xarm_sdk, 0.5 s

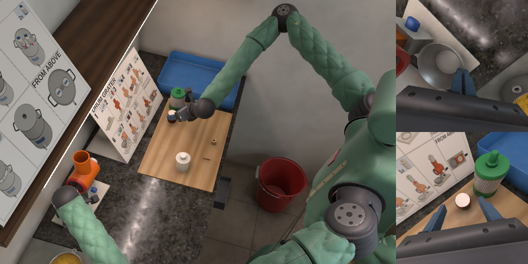R 809 -221 79, 67 -24 -71, -34 -94 0, 76. L 915 407 55, 13 -16 -98, -55 81 -20, 4. Camera 356 923 1389, 19 -63 -76, -91 -40 10
right.set_servo_cartesian([808.7, -220.5, 78.9, -180.0, -45.1, -19.9])
right.set_gripper_position(586)
left.set_servo_cartesian([914.6, 407.1, 55.5, -168.3, 0.9, -145.8])
left.set_gripper_position(33)

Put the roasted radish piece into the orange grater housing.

right.set_servo_cartesian([809.2, -221.2, 78.0, -180.0, -45.1, -19.9])
left.set_servo_cartesian([915.1, 407.3, 55.7, -168.4, 1.0, -145.8])
left.set_gripper_position(188)
